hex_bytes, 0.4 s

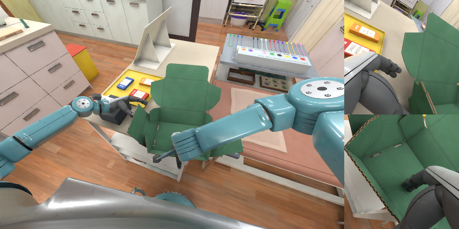R 23 522 182, 4 97 -24, -9 24 97, 96, tips 16 -12 123, 21 106 124, 4 107 124. L -145 461 365, 90 36 -24, -16 -24 -96, 96, tips 15 8 123, 21 -106 124, 5 -106 125. Base. Head 12 54. Camera 553, 0 81 59, 100 0 0

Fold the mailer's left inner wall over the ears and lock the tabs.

8008008008008008000008008008008008008008008008008027708DE6487D64D9000800800800800800800800800800800800800800800
